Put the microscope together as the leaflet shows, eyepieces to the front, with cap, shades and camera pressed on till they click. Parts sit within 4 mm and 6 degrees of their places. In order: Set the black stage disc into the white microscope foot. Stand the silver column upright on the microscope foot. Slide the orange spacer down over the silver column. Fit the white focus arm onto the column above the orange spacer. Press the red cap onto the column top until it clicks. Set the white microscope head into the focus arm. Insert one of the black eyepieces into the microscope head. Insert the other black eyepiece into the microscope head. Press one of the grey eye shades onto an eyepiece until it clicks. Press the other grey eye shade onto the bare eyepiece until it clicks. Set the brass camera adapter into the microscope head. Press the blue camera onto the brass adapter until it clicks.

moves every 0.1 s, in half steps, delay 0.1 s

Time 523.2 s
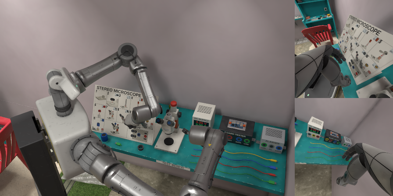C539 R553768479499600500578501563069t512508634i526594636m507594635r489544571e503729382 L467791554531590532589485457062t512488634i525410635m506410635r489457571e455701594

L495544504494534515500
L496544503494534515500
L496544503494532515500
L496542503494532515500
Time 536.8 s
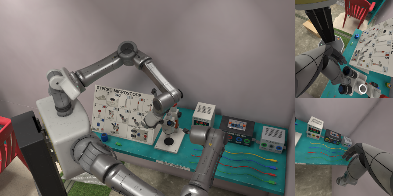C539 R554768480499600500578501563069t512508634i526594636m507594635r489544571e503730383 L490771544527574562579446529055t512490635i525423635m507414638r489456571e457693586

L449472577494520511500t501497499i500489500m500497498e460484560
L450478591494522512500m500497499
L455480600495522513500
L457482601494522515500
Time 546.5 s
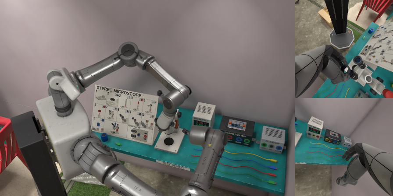C539 R553768479499600500578501563069t512508634i526594636m507594635r489544571e503729382 L505771537524574563561438549029t515474634i525429635m507428635r489453560e459691578

L499508506t500488498
L498504504t500488497i500505498
Lt500488497
Lt500488497
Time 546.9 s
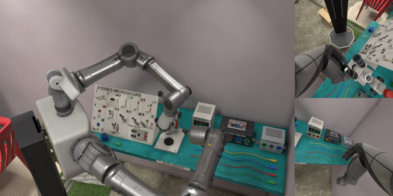C539 R553768478499600500578501563069t512508634i526594636m507594635r489544571e503729382 L505773538525574563561438549030t514474634i526429635m506428636r489453560e459692579

Lt500488497i499505499
Lt500488497
Lt500488497
Lt500488498
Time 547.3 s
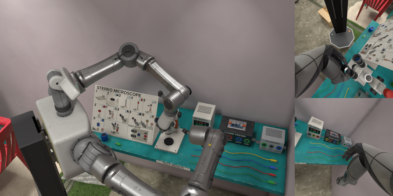C539 R553768479499600500578501563069t512508634i526594636m507594635r489544571e503729382 L506773538525574563561438549030t515474634i526429635m506428636r489453560e459692579

L496500503498502499500t500488498
Lt500488498
L495502504498502499500t500488498
L495502504496502498500t500488497
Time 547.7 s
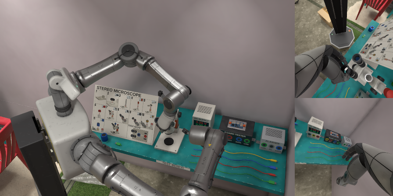C539 R553768479499600500578501563069t512508634i526594636m507594635r489544571e503729382 L506773538525574562561438549030t514474634i526429635m506428636r489453560e459692579

L497502505t500488497
L498500504498502499500t500488497
L496500503498502499500t500488498
L496500503496502498500t500488498
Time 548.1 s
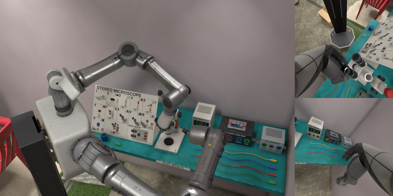C539 R553768479499600500578501563069t512508634i526594636m507594635r489544571e503729382 L506773539527575560562438549030t514474634i526429635m506428636r489453560e459692581

L495502504t500488498
L497502505t500488497
L499504506t500488497
L499506506t500488497m501507497
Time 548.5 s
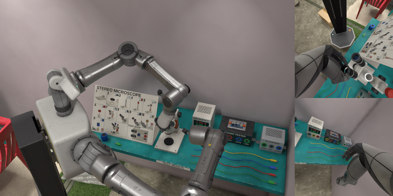C539 R553768479499600500578501563069t512508634i526594636m507594635r489544571e503729382 L506774540528576559562439550030t514474634i526429635m506428636r489453560e458692582

L499508506t500488497
L499506506t500488498
L497504505t500488498
Lt500488498m499507498
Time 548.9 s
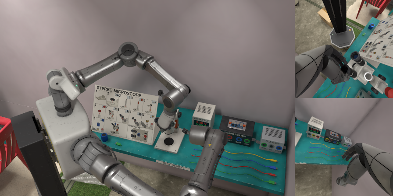C539 R553768479499600500578501563069t512508634i526594636m507594635r489544571e503729382 L507775541528576559562439550030t514475634i526429635m507428635r489453560e458693583

Lt500488497
Lt501487497i499505499
Lt500491498i499503499m500505498
L496500500t500497500i500501500m500502500
